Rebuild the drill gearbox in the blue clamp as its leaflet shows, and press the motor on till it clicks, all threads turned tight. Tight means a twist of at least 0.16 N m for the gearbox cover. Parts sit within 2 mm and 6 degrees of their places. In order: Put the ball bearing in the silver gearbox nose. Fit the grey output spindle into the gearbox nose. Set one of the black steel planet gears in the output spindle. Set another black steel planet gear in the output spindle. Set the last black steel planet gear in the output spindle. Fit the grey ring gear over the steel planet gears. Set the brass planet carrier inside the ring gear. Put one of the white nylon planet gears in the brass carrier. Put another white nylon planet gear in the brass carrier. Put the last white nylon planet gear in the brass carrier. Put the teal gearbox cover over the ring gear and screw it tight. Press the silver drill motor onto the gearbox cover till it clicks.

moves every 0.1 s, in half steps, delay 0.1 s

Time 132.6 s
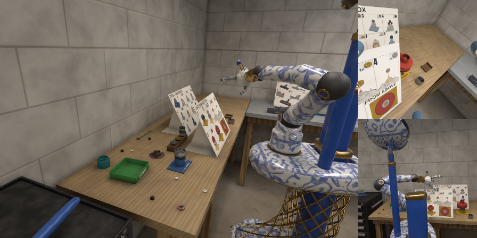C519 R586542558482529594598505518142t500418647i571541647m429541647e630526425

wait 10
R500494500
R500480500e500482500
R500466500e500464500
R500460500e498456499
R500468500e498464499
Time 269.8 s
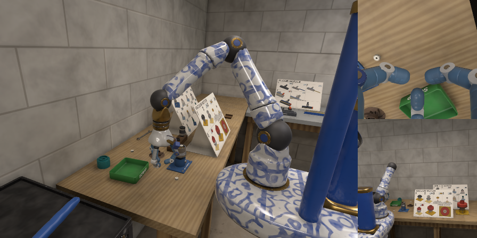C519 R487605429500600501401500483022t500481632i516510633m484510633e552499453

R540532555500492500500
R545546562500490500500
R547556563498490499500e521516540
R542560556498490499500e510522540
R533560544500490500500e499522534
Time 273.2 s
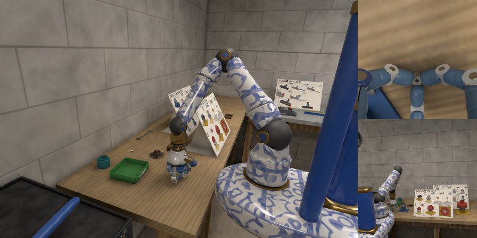C519 R501637448499600500404499471011t500486632i512506633m489506633e549510467

Rt500506496i492495494m508495494
hold
R500498500t500505497i493496495m507496495
R500488500
R502476501
R501460503500502500500m506496496
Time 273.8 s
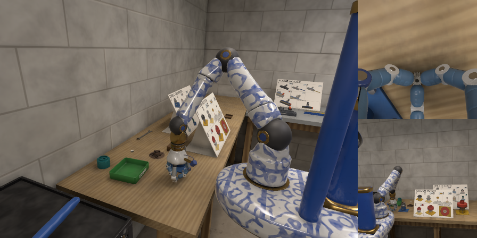C519 R501635449499600500404499471011t500486633i512506633m489506633e551508466

R500446509500506500500i494496496e540476495
R501432519500508500500t500504497e550474496
R501424531498508499500
R501424547498510499500
R501430563498512499500m505497496
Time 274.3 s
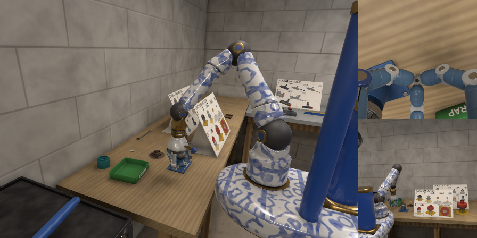C519 R502619453499600500403499476011t500486633i512506633m489506633e564501464

R501438572500512500500
R501444576500510500500
R501458572501508498500
R503474564501508498500
R501498547e507514520
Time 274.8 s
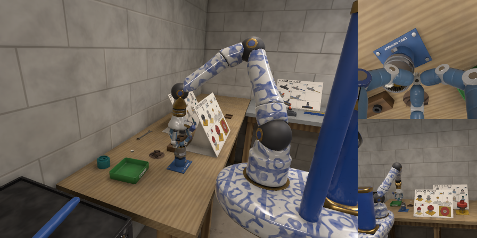C519 R502604472499600500401499485011t500486633i512506633m489506633e572499465

R501514526500504500500
R500514512
hold
R500500500
hold
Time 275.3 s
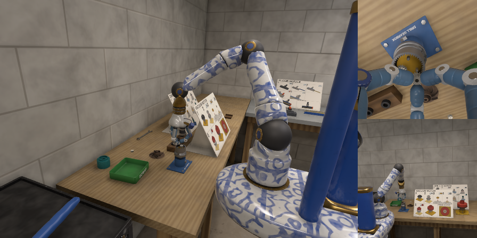C519 R503606477499600500401499488011t500486633i512506633m489506633e572502467

hold
R500502500
R500508500
R499510502
R499510502
R499510502
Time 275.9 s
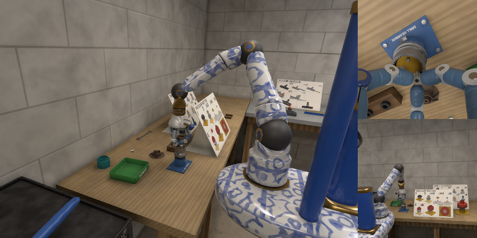C519 R502608477499600500401499488011t500486633i512506633m489506633e572502468

R500512500
R500510500
R500508500
hold
R500504500
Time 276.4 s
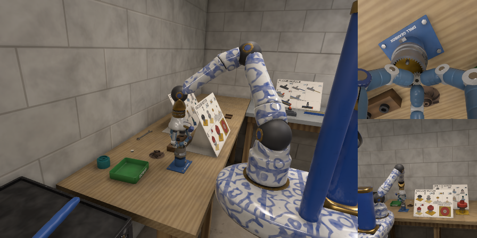C519 R502610477499600500401499488011t500486633i512506633m489506633e571503469

R500504500t500505497i494496496m505496497
R500504500
R502504501
R502506501
R500500500
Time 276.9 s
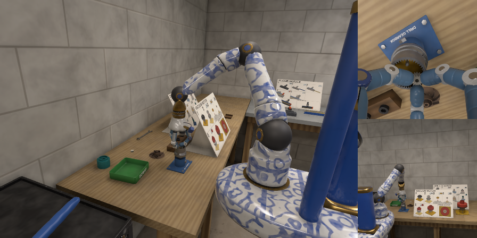C519 R502611477499600500401499488011t500486632i512506633m489506632e571503469

hold
hold
hold
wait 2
R500496500
R500492500
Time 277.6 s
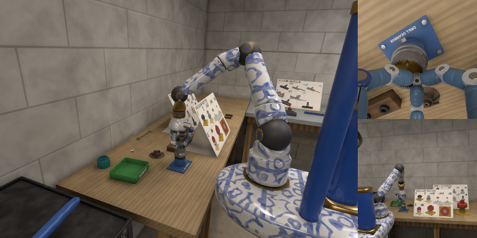C519 R502611477499600500401499488011t500486633i512506633m489506633e571503469

R500492500
hold
hold
Ri495496497m504496497
hold
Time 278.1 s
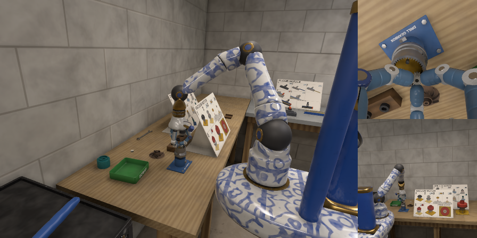C519 R502609477499600500401499488011t500486633i512506633m489506633e571503469

Rm504497497
Rt500504497
R499504502i496496497m503497498
R499506502
R499506502
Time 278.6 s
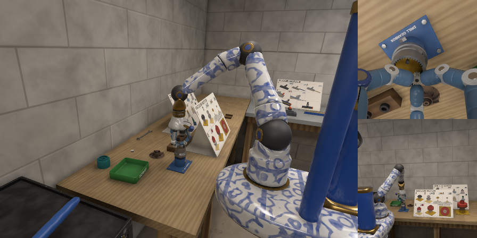C519 R502610477499600500401499488011t500486633i512506633m489506633e571503469

R500504500
R500504500
R501504498
R500504500
R500502500
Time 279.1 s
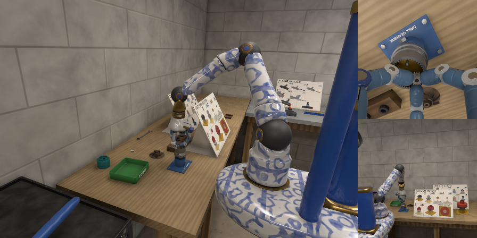C519 R502611477499600500401499488011t500486633i512506633m488506633e570504469

hold
hold
Rt500502499i498499499m502499499
Rt500499500i499500500m501500500
Ri501501500m499501500
Rt500498500i502501500m498501500
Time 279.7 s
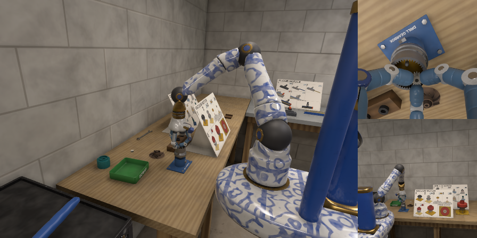C519 R502611477499600500401499488011t500485633i512505633m488506633e570504469

Rt500497500i503502500m497502500
Rt500497500i504502500m496502500
hold
hold
hold
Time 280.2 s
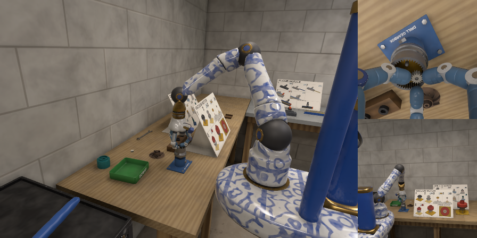C519 R502611477499600500401499488019t500482633i516508633m485508633e570504470

hold
R496486502502500504500
R487476507507500508500t500499500i501501500m499501500
R471476516510500515500m498501500
R454484525513500521500i501501500m499501500
R435494534517500526500i500501500
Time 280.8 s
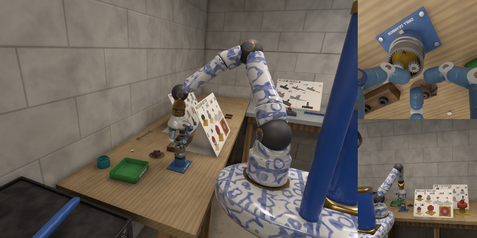C519 R498607480492599506401492488021t500481633i516508633m483508633e571501466

R423502539520500530500m500501500
R414508543520500530500e465512505
R410512546517500528500
R409518547513500521500
R406522548508498514500
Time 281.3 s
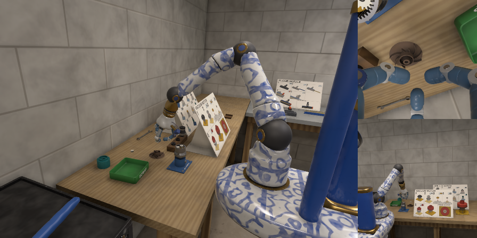C519 R476609491469593520405472485022t500481633i516509633m483509633e561506469

R406524548
R405528550499500497500
R406534548493500489500e423604539
R410540546489500482500e413622529
R422544541488500480500
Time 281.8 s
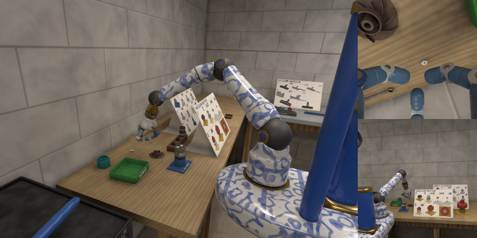C519 R452616504471594518405474485022t500481633i516509633m483510633e542530479

R437546531488500480500
R457544519491500483500
R476538510493500487500
R491522504
hold
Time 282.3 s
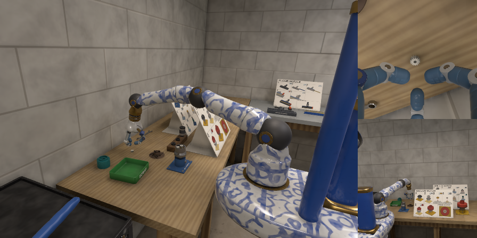C519 R441627510487599508402488487022t500481633i516509633m483510633e523553473

hold
R500500500
hold
hold
R500514500502502497500
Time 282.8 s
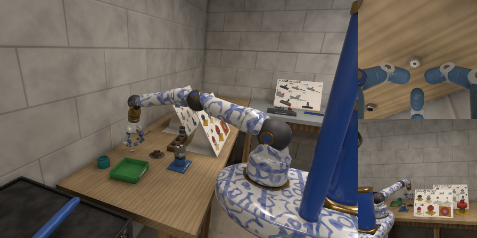C519 R441627510486599509402488487022t500481633i516509633m483510633e523553473

R500530500503502495500
R500540500505500496500
R501538503505500496500
R500532500504500498500
R498524499
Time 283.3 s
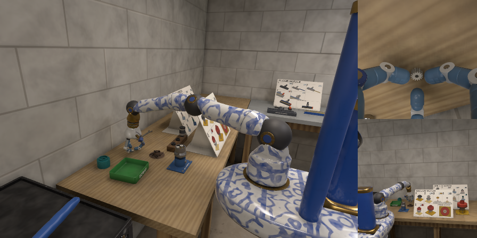C519 R441636511490599512401492487022t500481633i516509633m483510633e520559471

hold
hold
hold
Rt500505500i496498500m505497500
hold
Ri496498500
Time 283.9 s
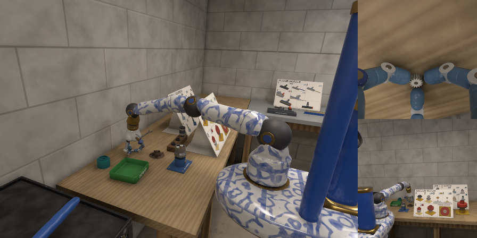C519 R441638511490599512401492487015t500485632i514508633m486508633e520560471

Rt500500499i499499500m502499499
Rt500502498i496498497m504498497
Rt500504497i494497495m506497495
Ri493496495m506496495
Ri496498498m504498498
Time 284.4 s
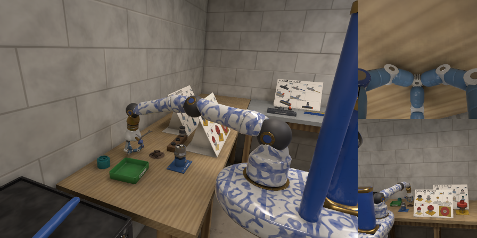C519 R441638511490599512401492487011t500486631i512507631m488507631e520560471

Rt500502499i497498498m503498498
hold
hold
R506500497
R514502492
R521502487
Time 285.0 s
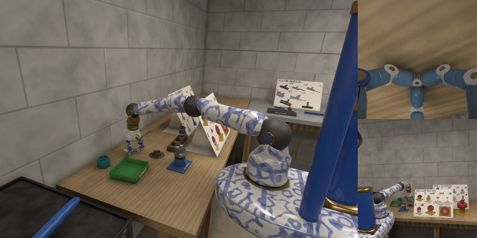C519 R441638510490599512401492487011t500486632i512507631m488507632e522557472

R524500486
R527500485
R527500485
R522502485
R518502489m503498499
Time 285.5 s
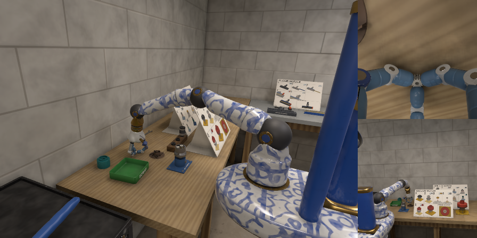C519 R448638506490599513401492487011t500486632i512507631m488507631e528548476

R510500494t500501500i499499500m501499500
Rt500499500i501500500m499500500
Rt500498500i501501500m499501500
Rt500498500i502501500m498501500
Rt500497500i502502500m497502500
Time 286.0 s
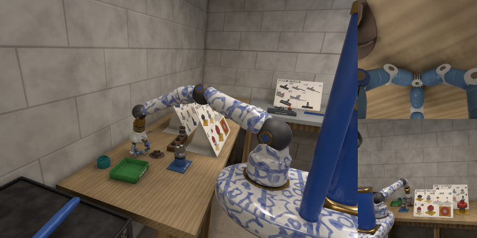C519 R449638505490599512401492487014t500484632i513507632m487507632e529547477

Ri502501500
hold
hold
hold
R500492500498500496500
R499484502492500493500
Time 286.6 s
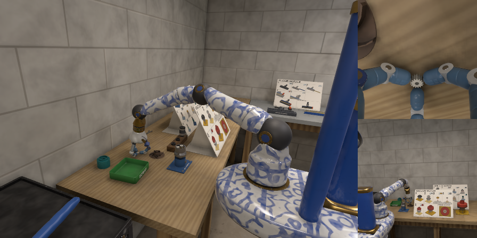C519 R449638505490599512401492487019t500482632i515508632m485509632e528547477

R497476501489500491500
R499474502485500489500t500499501i501501501m499501501
R498480499487500490500
R500488500489500491500
hold
